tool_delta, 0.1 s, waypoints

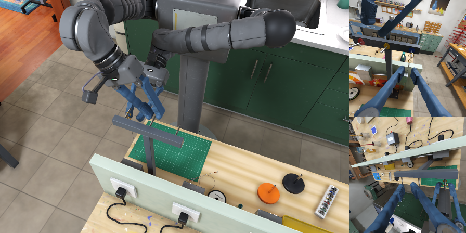R -42 522 408, 51 85 -14, -78 52 34, 18. L -107 623 475, -34 39 -86, -93 0 36, 18. Camera 957, 2 80 60, 100 -2 0

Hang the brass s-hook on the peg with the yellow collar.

R499501499 L502501505499500501497
